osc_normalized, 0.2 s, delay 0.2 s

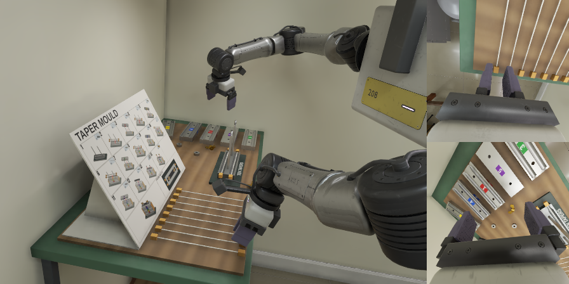R 357 -565 199, -17 -31 -94, -59 79 -15, 94. L 437 74 69, 32 -12 -94, -36 -93 0, 23. Base. Camera 658 657 542, -21 -90 -38, -98 19 8

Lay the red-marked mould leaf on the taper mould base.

[0.037, -0.085, -0.110, -0.109, 0.174, 0.206, -1.00, 0.000, 0.000, 0.000, 0.000, 0.000, 0.000, 0.51, 0.000, 0.000, 0.000]
